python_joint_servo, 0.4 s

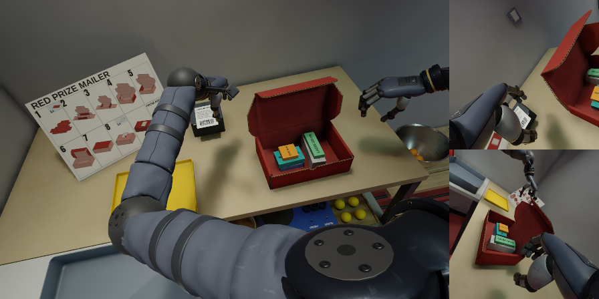R joints 25 56 -35 109 83 -46 -31, 503 -193 168, 16 23 -96, 53 80 28, 41, tips 15 19 124, 21 75 125, 4 75 125, -13 76 121, -27 78 109. L joints 55 42 -49 84 68 -56 -7, 656 206 222, 13 -9 -99, -80 58 -16, 66, tips 15 -7 124, 24 -88 125, 6 -88 125, -9 -40 66, -21 -39 60. Torso joints 780. Base. Camera 39 307 739, 66 -9 -75, -27 -95 -13
right.servo_j([0.434, 0.976, -0.610, 1.897, 1.453, -0.802, -0.540])
right.gripper.move(0.041)
right.move_thumb(0.015, 0.019, 0.124)
right.move_index(0.021, 0.075, 0.125)
right.move_middle(0.004, 0.075, 0.125)
right.move_ring(-0.013, 0.076, 0.121)
right.move_little(-0.027, 0.078, 0.109)
left.servo_j([0.956, 0.734, -0.856, 1.471, 1.184, -0.975, -0.126])
left.gripper.move(0.066)
left.move_thumb(0.015, -0.007, 0.124)
left.move_index(0.024, -0.088, 0.125)
left.move_middle(0.006, -0.088, 0.125)
left.move_ring(-0.009, -0.040, 0.066)
left.move_little(-0.021, -0.039, 0.060)
torso.move(0.780)
base.move(0.000, 0.000, 0.000)

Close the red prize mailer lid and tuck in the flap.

right.servo_j([0.767, 0.798, -0.691, 1.686, 1.256, -1.036, -0.353])
right.gripper.move(0.058)
right.move_thumb(0.015, 0.011, 0.124)
right.move_index(0.021, 0.083, 0.125)
right.move_middle(0.004, 0.083, 0.125)
right.move_ring(-0.012, 0.083, 0.121)
right.move_little(-0.027, 0.085, 0.109)
left.servo_j([1.008, 0.608, -0.946, 1.470, 1.106, -1.036, -0.214])
left.gripper.move(0.075)
left.move_thumb(0.015, -0.002, 0.124)
left.move_index(0.024, -0.092, 0.125)
left.move_middle(0.006, -0.092, 0.125)
left.move_little(-0.021, -0.039, 0.059)
